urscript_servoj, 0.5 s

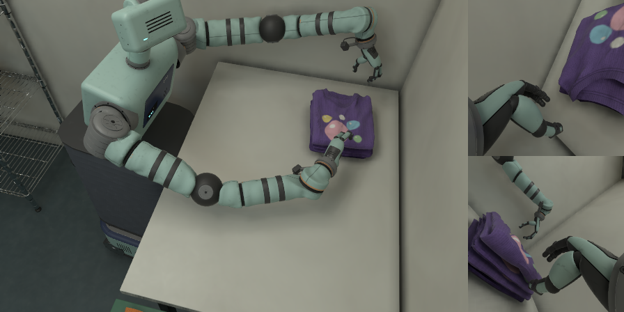R joints 81 19 -34 43 -62 50 77, 719 68 86, 34 72 -60, 10 61 79, 48, tips 13 9 104, 18 70 105, 3 70 105. L joints 94 49 -32 37 90 -104 20, 718 374 124, -20 15 -97, -95 20 23, 45, tips 12 -10 104, 18 -68 105, 3 -68 105. Torso joints 145. Base. Camera 676 -770 1018, -22 58 -79, 94 35 0
servoj([1.4066, 0.3389, -0.5939, 0.7555, -1.0789, 0.8768, 1.3409]) # right
rq_move(102) # right
set_thumb([0.013, 0.009, 0.104]) # right
set_index([0.018, 0.070, 0.105]) # right
set_middle([0.003, 0.070, 0.105]) # right
servoj([1.6394, 0.8530, -0.5551, 0.6442, 1.5642, -1.8234, 0.3441]) # left
rq_move(113) # left
set_thumb([0.012, -0.010, 0.104]) # left
set_index([0.018, -0.068, 0.105]) # left
set_middle([0.003, -0.068, 0.105]) # left
set_torso([0.145])
set_base([0.000, 0.000, 0.0000])

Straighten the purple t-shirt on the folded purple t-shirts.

servoj([1.3999, 0.3188, -0.6009, 0.7537, -1.0824, 0.8583, 1.3346]) # right
rq_move(118) # right
set_thumb([0.013, 0.012, 0.104]) # right
set_index([0.018, 0.067, 0.105]) # right
set_middle([0.004, 0.067, 0.105]) # right
rq_move(112) # left
set_thumb([0.013, -0.010, 0.104]) # left
set_base([0.000, 0.000, 0.0001])
